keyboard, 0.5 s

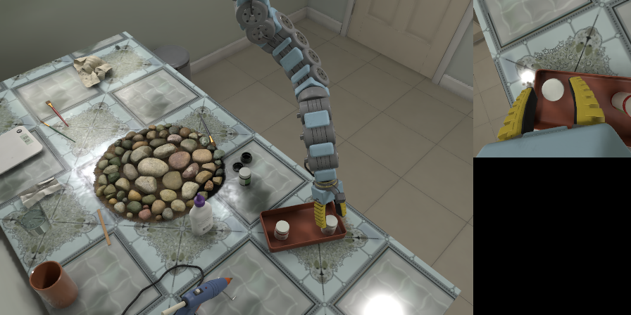R 302 1015 617, 23 90 -37, -84 0 -54, 60. Base. Camera 1085, 0 76 65, 100 -1 0

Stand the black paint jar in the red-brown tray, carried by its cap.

> r76 x1
